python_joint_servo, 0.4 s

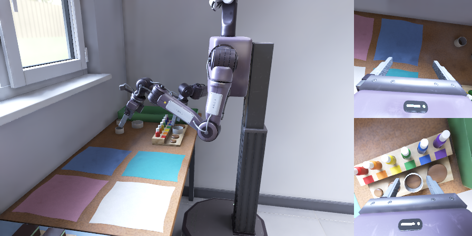R joints -13 34 -41 133 15 -93 51, 324 -135 84, 27 -8 -96, -27 -96 0, 72. L joints 5 5 -12 118 3 -93 9, 528 171 186, 50 -1 -87, 0 -100 1, 110. Torso joints 770. Base. Camera 109 1301 606, 14 -94 -33, -99 -15 1
right.servo_j([-0.224, 0.602, -0.710, 2.327, 0.265, -1.627, 0.889])
right.gripper.move(0.072)
left.servo_j([0.087, 0.090, -0.203, 2.064, 0.059, -1.618, 0.163])
left.gripper.move(0.110)
torso.move(0.770)
base.move(0.000, 0.000, 0.000)

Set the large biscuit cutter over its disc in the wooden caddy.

right.servo_j([-0.165, 0.413, -0.503, 2.251, 0.267, -1.701, 0.626])
right.gripper.move(0.092)
